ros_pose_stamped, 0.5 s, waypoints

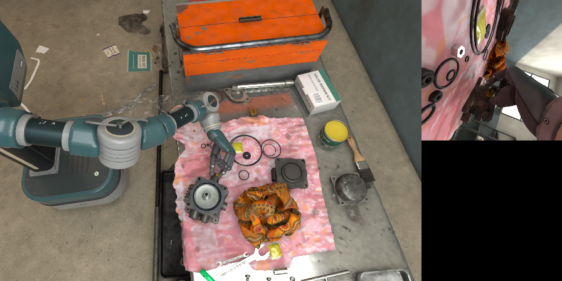R 622 -272 55, -44 -80 -42, 88 -48 0, 2, tips 1 35 125, 28 58 126, 7 45 76, -10 40 68, -21 40 61. Camera 553 -514 862, 8 40 -91, 99 -15 2
pose: {position: {x: 0.6224, y: -0.2719, z: 0.0546}, orientation: {x: 0.725, y: 0.428, z: -0.465, w: 0.275}}
gripper: {position: 0.0019}
thumb: {thumb_x: 0.0009, thumb_y: 0.0345, thumb_z: 0.1246}
index: {index_x: 0.0284, index_y: 0.0582, index_z: 0.1259}
middle: {middle_x: 0.0066, middle_y: 0.0447, middle_z: 0.0761}
ring: {ring_x: -0.0100, ring_y: 0.0404, ring_z: 0.0677}
little: {little_x: -0.0212, little_y: 0.0399, little_z: 0.0608}

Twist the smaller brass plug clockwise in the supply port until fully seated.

pose: {position: {x: 0.6223, y: -0.2733, z: 0.0543}, orientation: {x: 0.725, y: 0.428, z: -0.465, w: 0.275}}
gripper: {position: 0.0000}
thumb: {thumb_x: 0.0109, thumb_y: 0.0353, thumb_z: 0.1232}
index: {index_x: 0.0211, index_y: 0.0577, index_z: 0.1242}
middle: {middle_x: 0.0066, middle_y: 0.0447, middle_z: 0.0752}
ring: {ring_x: -0.0100, ring_y: 0.0404, ring_z: 0.0678}
little: {little_x: -0.0210, little_y: 0.0399, little_z: 0.0609}
